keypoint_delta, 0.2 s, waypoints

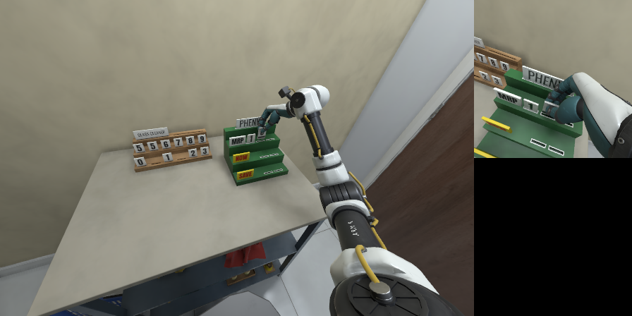R 121 338 585, -43 90 -8, -32 -7 94, 0, tips 15 40 124, 23 54 125, 6 54 126, -10 43 56, -22 42 51. Base. Head -28 35. Camera 513, 3 65 76, 100 -5 0

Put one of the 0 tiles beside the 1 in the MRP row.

R500501500501500500501500500t502515494i498492497m499492496r500500500l501499501
